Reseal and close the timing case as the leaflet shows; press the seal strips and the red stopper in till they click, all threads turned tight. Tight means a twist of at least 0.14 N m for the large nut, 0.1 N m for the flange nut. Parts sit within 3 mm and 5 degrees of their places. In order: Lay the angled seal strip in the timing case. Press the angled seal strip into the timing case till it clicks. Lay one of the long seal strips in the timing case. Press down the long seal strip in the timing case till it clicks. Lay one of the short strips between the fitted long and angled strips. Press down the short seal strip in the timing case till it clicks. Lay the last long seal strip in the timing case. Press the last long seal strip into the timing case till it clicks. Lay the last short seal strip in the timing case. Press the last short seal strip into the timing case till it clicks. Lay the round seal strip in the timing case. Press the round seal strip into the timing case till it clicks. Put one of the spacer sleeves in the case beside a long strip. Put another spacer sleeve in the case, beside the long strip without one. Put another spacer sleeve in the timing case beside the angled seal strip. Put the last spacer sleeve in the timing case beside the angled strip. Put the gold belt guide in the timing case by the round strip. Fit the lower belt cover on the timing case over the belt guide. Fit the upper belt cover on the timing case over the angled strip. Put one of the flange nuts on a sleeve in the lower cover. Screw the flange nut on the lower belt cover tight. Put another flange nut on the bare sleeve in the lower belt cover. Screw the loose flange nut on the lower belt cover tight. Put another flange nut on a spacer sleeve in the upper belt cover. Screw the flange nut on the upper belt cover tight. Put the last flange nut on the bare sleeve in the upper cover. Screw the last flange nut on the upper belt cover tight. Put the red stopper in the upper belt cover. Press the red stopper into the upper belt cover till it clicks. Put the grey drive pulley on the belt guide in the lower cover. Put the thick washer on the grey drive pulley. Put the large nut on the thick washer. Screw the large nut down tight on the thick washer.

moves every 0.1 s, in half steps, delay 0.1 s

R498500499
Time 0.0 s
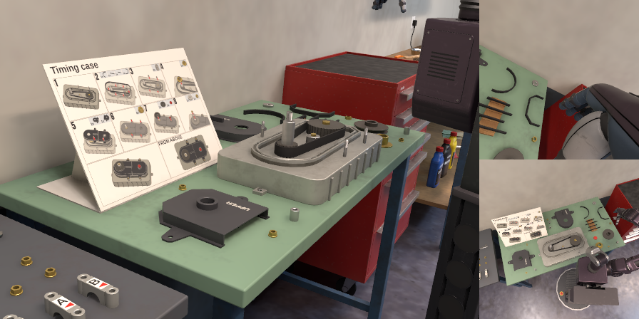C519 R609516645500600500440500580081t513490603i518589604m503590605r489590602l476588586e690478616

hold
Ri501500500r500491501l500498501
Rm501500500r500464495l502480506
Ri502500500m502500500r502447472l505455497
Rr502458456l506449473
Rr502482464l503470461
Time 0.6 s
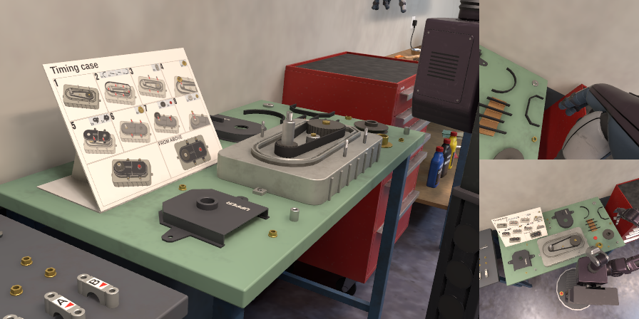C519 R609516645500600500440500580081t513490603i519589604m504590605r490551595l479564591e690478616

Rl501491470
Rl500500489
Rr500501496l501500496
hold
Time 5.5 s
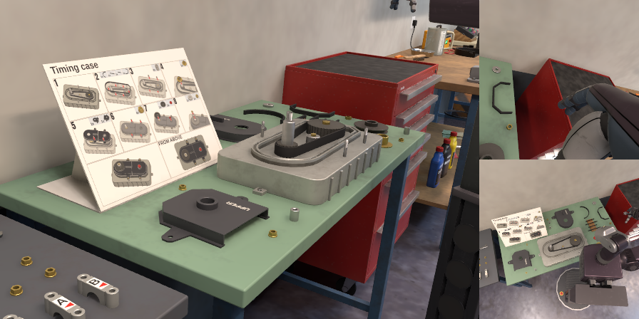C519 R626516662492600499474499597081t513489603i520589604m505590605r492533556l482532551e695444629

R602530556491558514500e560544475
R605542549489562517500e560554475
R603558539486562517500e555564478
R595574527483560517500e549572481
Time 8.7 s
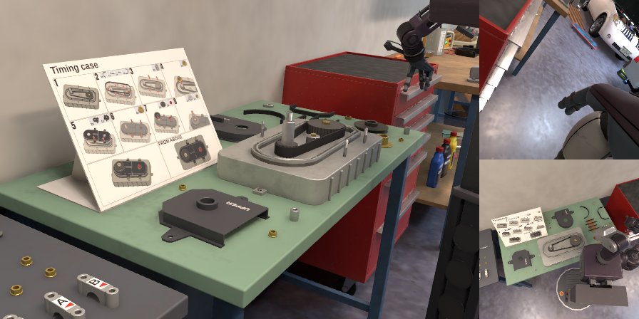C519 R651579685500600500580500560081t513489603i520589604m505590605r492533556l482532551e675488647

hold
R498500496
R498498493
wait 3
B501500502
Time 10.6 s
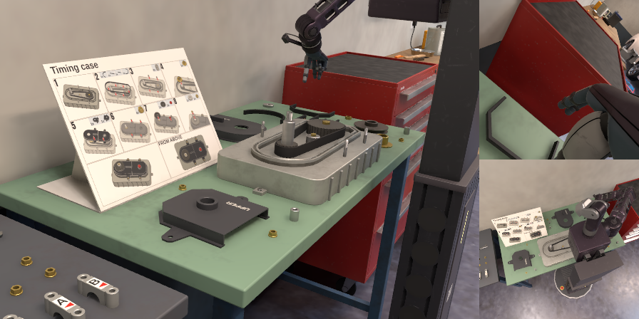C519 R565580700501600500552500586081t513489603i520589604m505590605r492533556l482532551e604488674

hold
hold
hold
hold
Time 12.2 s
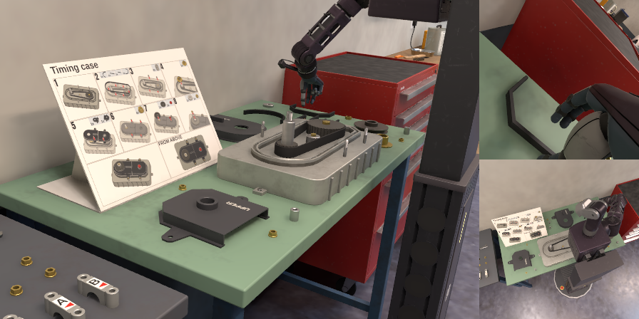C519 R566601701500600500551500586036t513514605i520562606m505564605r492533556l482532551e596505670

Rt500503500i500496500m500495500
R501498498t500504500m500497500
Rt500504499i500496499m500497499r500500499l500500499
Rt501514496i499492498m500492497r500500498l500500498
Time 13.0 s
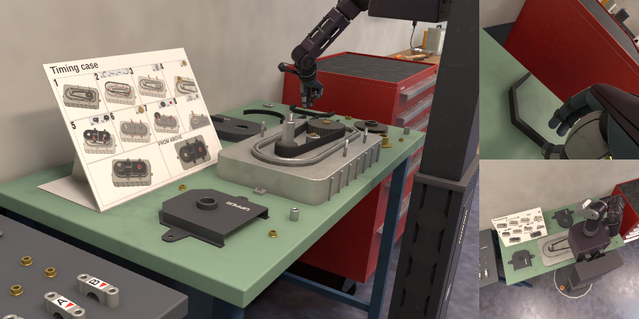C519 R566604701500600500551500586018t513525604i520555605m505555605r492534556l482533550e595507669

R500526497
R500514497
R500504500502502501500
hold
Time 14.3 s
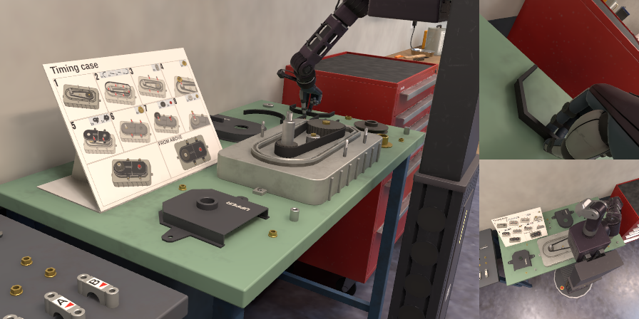C519 R566609701500600500552500585003t513531605i520546606m505547606r492534556l482533550e593512666

Rt500506498i499496499m500498499
Rt501512496i498494498m500497498r500500498l500500498
Rt502518493i498492497m499495496l501500498
Ri498491496m499494496r500500497l501500498e520516498
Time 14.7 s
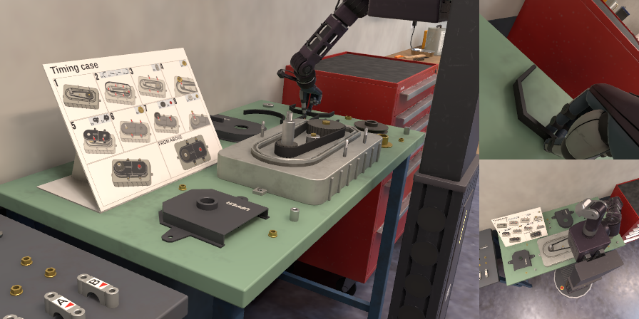C519 R566609701500600500552500585001t513532605i520545606m505546605r492534555l482533549e593512666

Ri498491496m499493496l501500498e535526495
Rm500493497r500500498e540534492
Rr500500498l500500498e536532491
Re531534487
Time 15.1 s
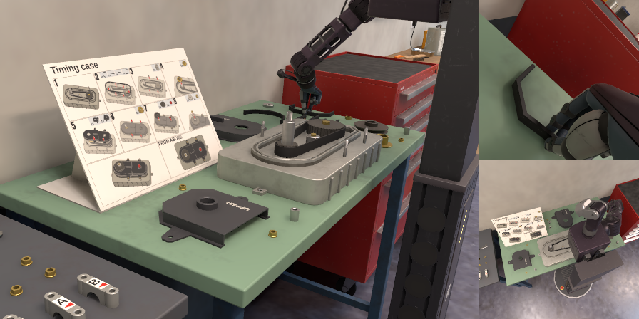C519 R566609701500600500552500585000t512532605i520544606m505546605r492533552l483533547e598515665

Ri498491497r500500498l500500498e531534484
Re528534482
Rr500500498l500501498e525536479
Re524536478
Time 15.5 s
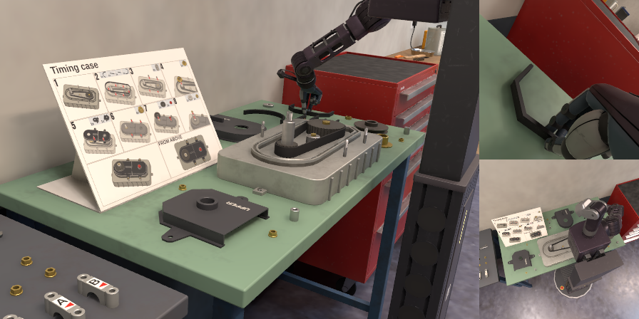C519 R566608701500600500552500586000t512532605i521544606m506546605r492533550l482533545e603522663

Re520536475
Rr500501499l500501499e517536473
Re513538469
Re511538468
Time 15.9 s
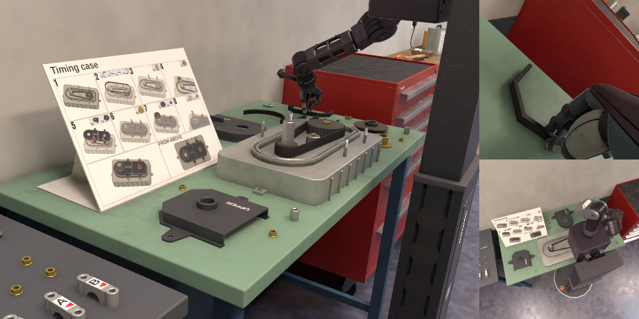C519 R566608701500600500552500586000t512532605i521544606m506546605r492534548l482534543e607528658

Re507538464
Rr500501499e504538461
Re500538459
Re496538458
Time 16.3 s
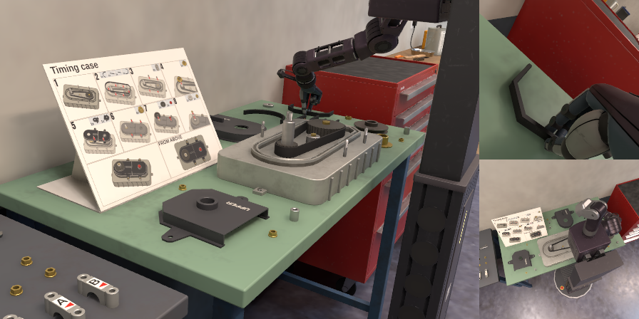C519 R566608701500600500552500586000t512532605i521544606m506546605r492535548l482535543e609535652

Re492536457
Rt503516493r499501499e486532457
hold
hold
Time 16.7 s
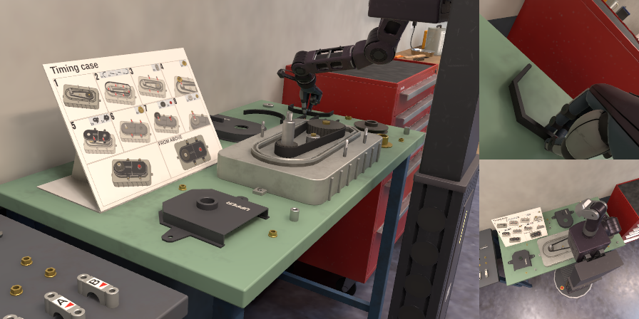C519 R566608701500600500552500586000t513532604i521544606m506546605r492535547l482535543e607542644

hold
R500486497500490500500
R501474496500480500500
R501468493500468500500
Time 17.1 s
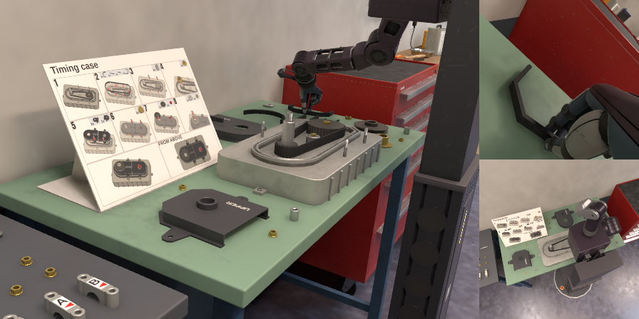C519 R566607701500600500549500587000t513532604i521544606m506545605r491536547l482535543e607543643

R501470493500462500500
R499472492500458500500
R501474490500458500500
R501476490500458500500
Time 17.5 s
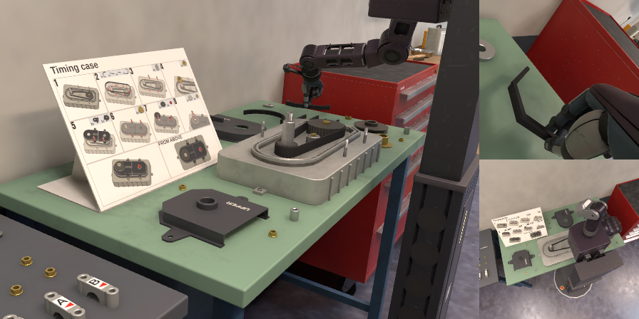C519 R566602700500600500526500596000t513532604i521544606m506546605r491536547l482535543e617542644

R501476490500458500500
R501476490500458500500
R501476490500458500500t504516494i497491496
R501476490500458500500
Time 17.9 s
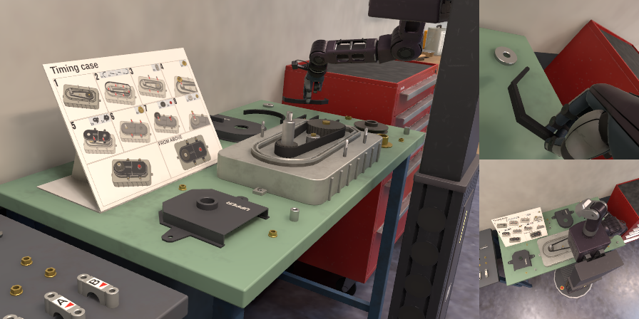C519 R566598698500600500499500600000t513532604i521544606m506546605r491536547l482535543e626539646

R501474490500458500500
R501476490499458502500
R501476490499458502500
R501476490500456500500
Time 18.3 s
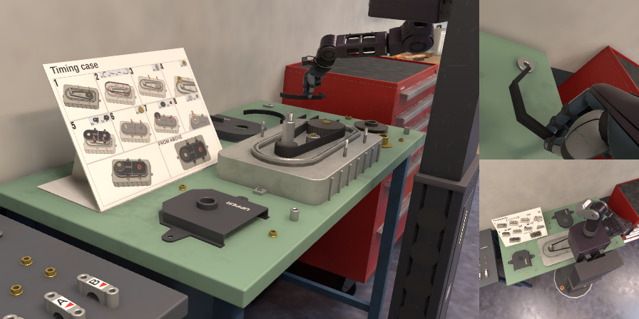C519 R566593697500600500472500596000t513532604i520544606m506545605r491536547l482535543e634533650

R501476490500458500500
R501476490500458500500
R501474490500458500500
R501474490500458500500
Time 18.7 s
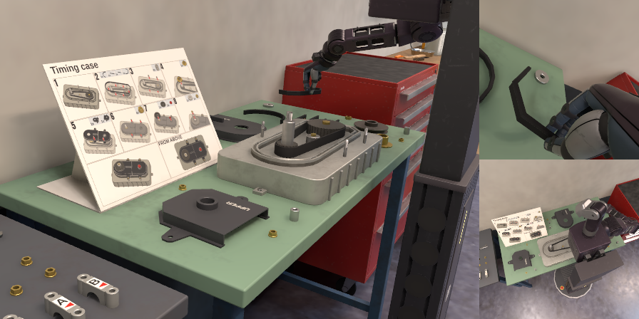C519 R567589695500600500447500585000t513532604i520544606m506545605r491536547l482535543e640526654

R501476490500458500500
R501476490500458500500
R499476489500458500500
R499476489499458502500
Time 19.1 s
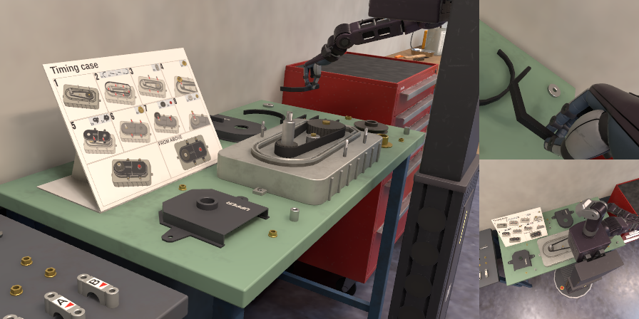C519 R567584694500600500426500567000t513532604i520544606m506545605r491536547l482535543e644516659

R499476489499458502500
R501476490500458500500
R502476488498458499500
R502476488498458499500
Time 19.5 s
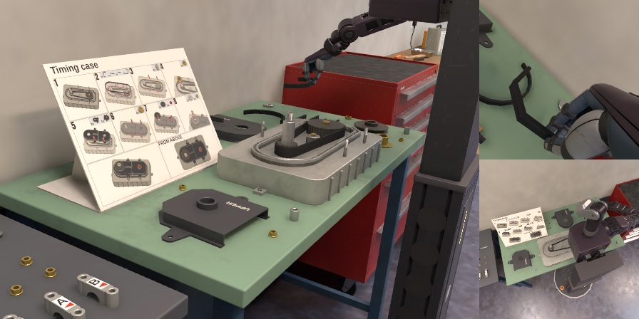C519 R567580692500600500410500544000t513532604i520544606m506545605r491536547l482535543e645506664

R502476488500458500500
R502480488500460500500
R500482487500466500500
R499488492500478500500
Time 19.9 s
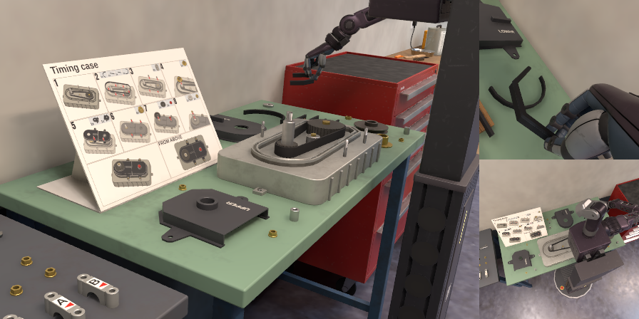C519 R568576690500600500402500519000t513532604i520544606m506545605r491536547l482535543e644499666

hold
hold
R498500496m499492496
hold
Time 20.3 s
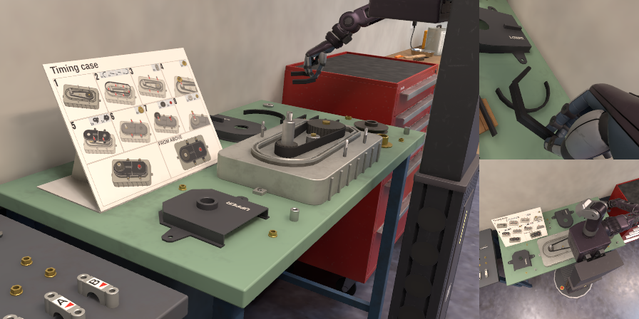C519 R568575690500600500401500512000t513532604i520544606m506545605r491536547l482535543e644498667

hold
hold
R497500497
hold
hold
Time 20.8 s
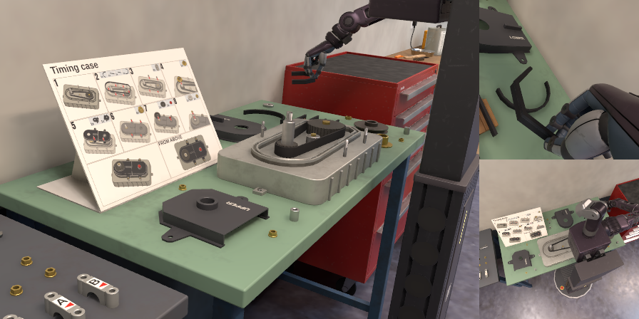C519 R567575690500600500401500512000t513532604i520544606m505545605r491536547l482535543e644498667

hold
hold
B495500506
B486500516
B476499529
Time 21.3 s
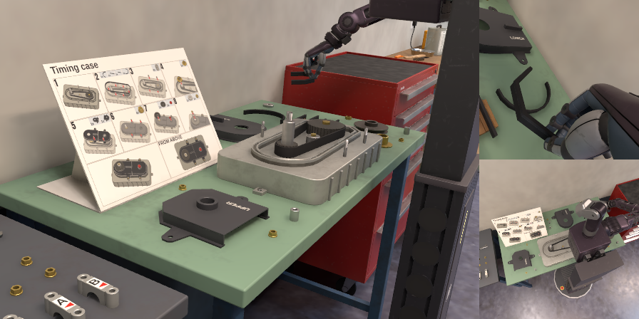C519 R566576689500600500401500511000t513532604i520544606m505545605r491536547l482535543e643498667

B466498540
Rt502516494 B457497550
B449497560
B444496568
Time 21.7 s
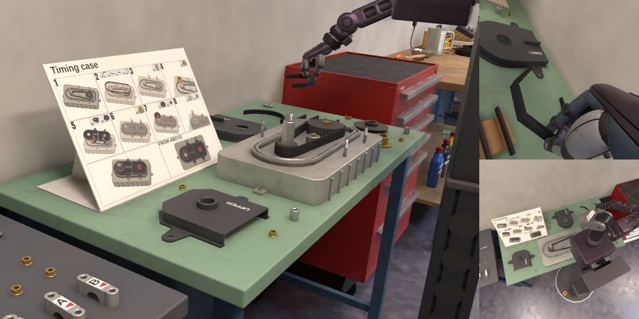C519 R564575677500600500400500499000t513532604i520544606m505545605r491536547l482535543e643498664

B438495575
B434495578
R503498497 B432495581
B431494582
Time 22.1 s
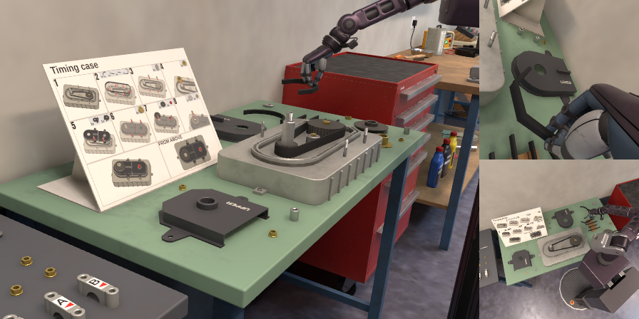C519 R563575654500600500402500478000t513532604i520544606m505545605r491536547l482535543e642498659

B432493582
B436494577
B440495572
B445496566
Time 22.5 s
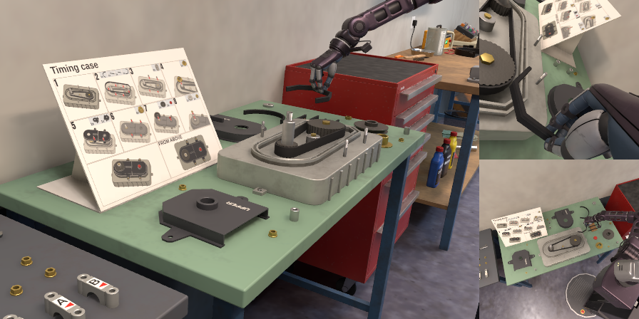C519 R567575631500600500410500457000t513532604i520544606m505545605r491536547l482535543e643498653

B452497558
B460498548
B469499537
B479499526
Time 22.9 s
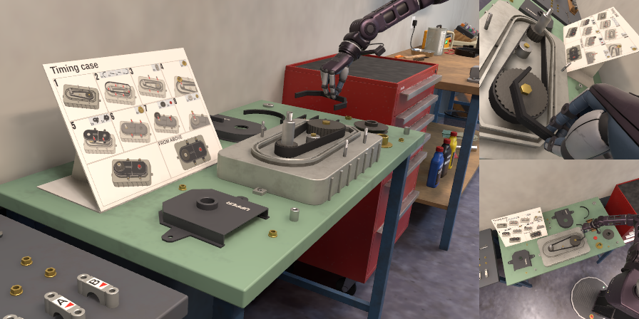C519 R573575615500600500418500443000t513532604i520544606m505545605r491536547l482535543e644498649

B489500513
hold
hold
hold
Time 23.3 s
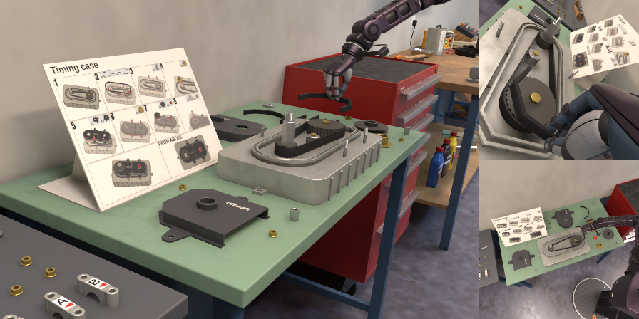C519 R574575612500600500420500440000t513532604i520544606m505545605r491536547l482535543e645498648

hold
hold
R503500497500498500500
R504508493500490500500t503513495i498492497m500494496
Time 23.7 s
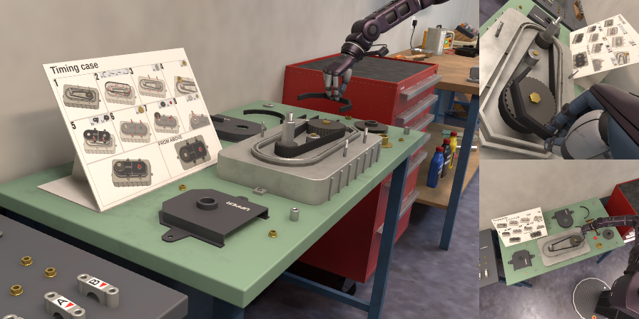C519 R574575612500600500420500440000t513532604i520544606m505545605r491536547l482535543e645498648

R503516490500480500500t503512497i498493498m500495497
R506528489500472500500t502510497
R506534489500468500500t502509498i498494498m499496498
R508538491500466500500r500500501
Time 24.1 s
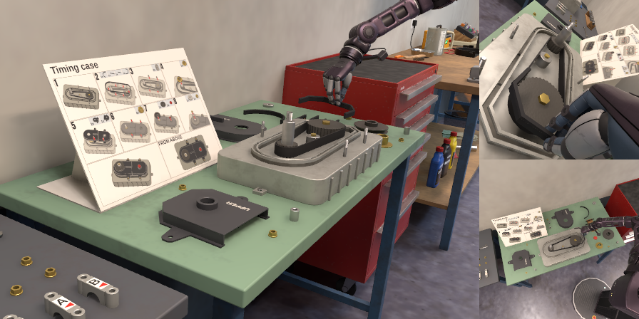C519 R574579611500600500428500430001t513531605i521544606m506545605r491536547l482535543e644502647

R506538489500466500500t502509498i498495498l500500501
R505534491502470501500t502508497m500497498r500500501
R504528493502476501500r500500501
R501516496500486500500i499495498r500500501
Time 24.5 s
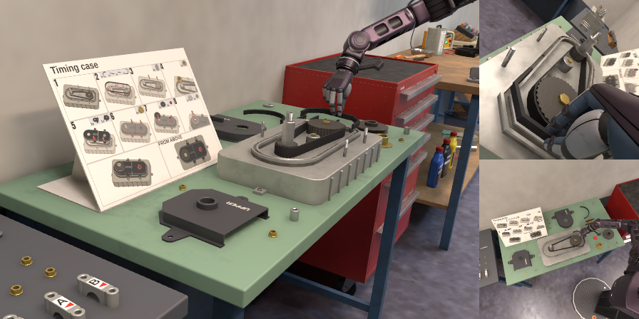C519 R575586610500600500444500417001t513531605i520544606m506545605r491536548l481535544e643510644

R503506497m499497499l501499501
Rr500500501
Rt501507498
hold
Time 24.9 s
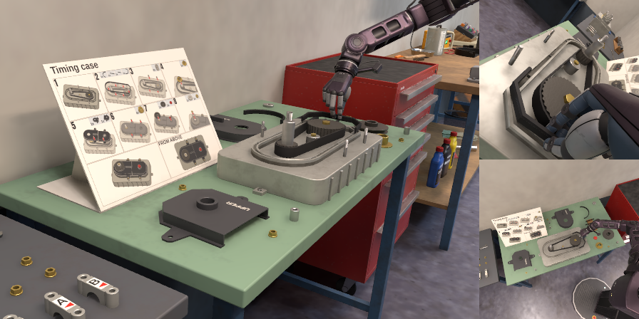C519 R576587609500600499448500415001t513531605i520544606m505546605r491535549l482534545e643513642

hold
hold
R500500500
hold
hold
